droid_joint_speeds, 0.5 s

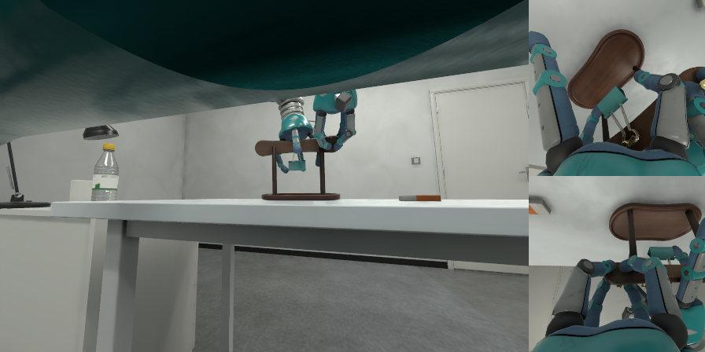R joints 150 38 -100 83 98 -71 28, 601 -11 127, 62 3 -78, 51 74 44, 11, tips 0 -12 122, 14 0 118, 0 12 122, -12 0 122. L joints 134 23 -96 25 -51 103 -56, 629 60 86, -5 -16 -99, 2 -99 16, 65, tips 0 39 123, 95 0 110, 0 -39 123, -95 0 110. Torso joints 105. Camera 167 24 8, 96 27 11, 27 -96 0

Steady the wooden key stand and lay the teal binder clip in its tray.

[0.00, 0.00, 0.00, 0.00, 0.00, 0.00, 0.00, 1.00, 0.000, 0.000, 0.000, 0.000, 0.000, 0.000, 0.000, 0.000, 0.000, 0.000, 0.000, 0.000, 0.00, -0.04, 0.00, -0.10, 0.00, 0.06, -0.05, 0.73, 0.000, -0.028, 0.000, 0.000, 0.000, 0.000, 0.000, 0.030, -0.001, 0.000, 0.000, 0.000, 0.000]
